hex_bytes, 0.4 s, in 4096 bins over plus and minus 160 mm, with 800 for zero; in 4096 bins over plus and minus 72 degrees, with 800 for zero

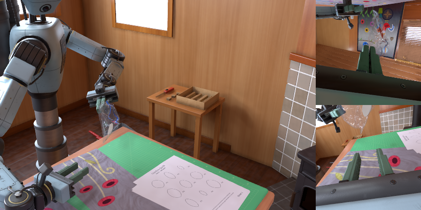R -233 590 821, 54 3 84, 84 0 -54, 34. L -200 497 1048, 5 8 -100, 97 -24 3, 2. Camera 661, 0 42 91, 100 -1 0

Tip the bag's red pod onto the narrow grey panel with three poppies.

800800800800800800B128DB81E7E27997C2C4CFFF
